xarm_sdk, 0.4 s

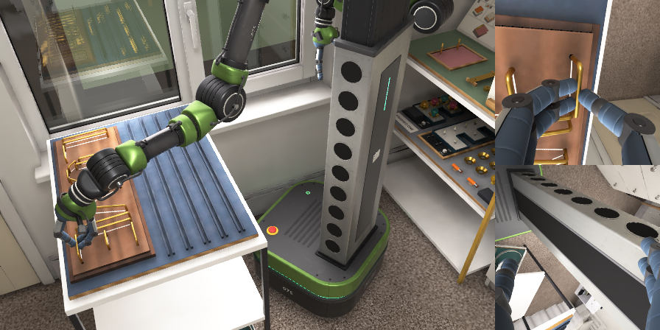R 66 -144 911, -65 27 -71, -76 -20 62, 126, tips 0 -75 146, 12 74 147, -12 74 147. L 215 851 861, 15 22 -97, 50 82 26, 0, tips 0 9 145, 12 -8 146, -12 -8 147. Base. Camera -614 1145 1754, 49 -56 -67, -78 -62 -5
right.set_servo_cartesian([65.6, -144.3, 910.6, 139.2, 19.5, -91.7])
right.set_gripper_position(850)
right.move_thumb(0.0, -74.9, 145.6)
right.move_index(11.5, 73.6, 146.7)
right.move_middle(-11.5, 73.6, 146.7)
left.set_servo_cartesian([215.0, 851.5, 860.8, 164.8, 0.8, 148.3])
left.set_gripper_position(3)
left.move_thumb(0.0, 9.4, 145.1)
left.move_index(11.5, -8.5, 146.2)
left.move_middle(-11.5, -8.0, 147.0)
base.move(0.0, 0.0, 0.0)

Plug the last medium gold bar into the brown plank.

right.set_servo_cartesian([65.6, -144.1, 910.6, 139.2, 19.6, -91.7])
left.set_servo_cartesian([215.8, 851.8, 850.8, 164.7, 0.8, 148.3])
left.set_gripper_position(0)
left.move_thumb(0.0, -0.2, 141.1)
left.move_index(11.5, -0.5, 142.6)
left.move_middle(-11.5, 1.6, 143.1)
base.move(0.0, -0.1, 0.0)
